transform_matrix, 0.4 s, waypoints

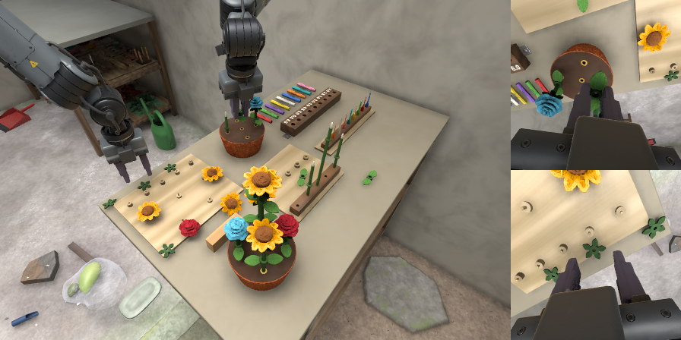R 122 -289 64, 0 0 -100, 13 -99 0, 46. L 108 8 182, -21 -2 -98, 6 -100 0, 17. Base. Camera 723 -150 601, -67 22 -71, 32 95 -2
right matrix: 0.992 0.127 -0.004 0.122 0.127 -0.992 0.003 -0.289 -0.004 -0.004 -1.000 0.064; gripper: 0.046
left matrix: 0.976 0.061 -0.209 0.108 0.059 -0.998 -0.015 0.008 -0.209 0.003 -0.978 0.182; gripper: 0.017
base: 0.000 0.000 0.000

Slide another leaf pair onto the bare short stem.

right matrix: 0.992 0.127 -0.004 0.122 0.127 -0.992 0.002 -0.289 -0.003 -0.002 -1.000 0.065
left matrix: 0.976 0.061 -0.209 0.072 0.059 -0.998 -0.016 0.001 -0.210 0.004 -0.978 0.176; gripper: 0.011
